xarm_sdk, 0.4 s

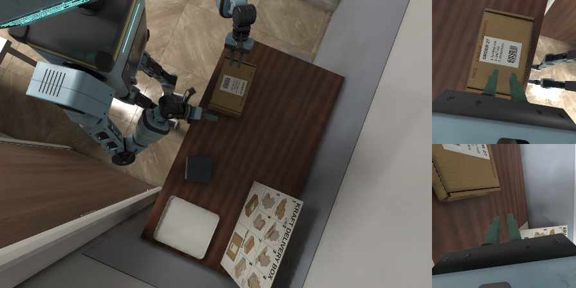R 442 -149 157, 81 14 -57, 57 -4 82, 16. L 467 119 143, 6 -52 -85, -99 5 -10, 25. Base. Camera 504 -337 1127, -2 9 -100, 96 28 0
right.set_servo_cartesian([441.9, -148.8, 157.2, 124.7, -6.4, 95.4])
right.set_gripper_position(124)
left.set_servo_cartesian([466.6, 118.7, 143.1, -173.5, -30.9, -96.3])
left.set_gripper_position(194)
base.move(0.0, 0.0, 0.0)

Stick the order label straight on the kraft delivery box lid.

right.set_servo_cartesian([441.9, -148.6, 156.9, 124.7, -6.3, 95.3])
left.set_servo_cartesian([486.8, 229.5, 158.6, -162.1, -32.9, -102.8])
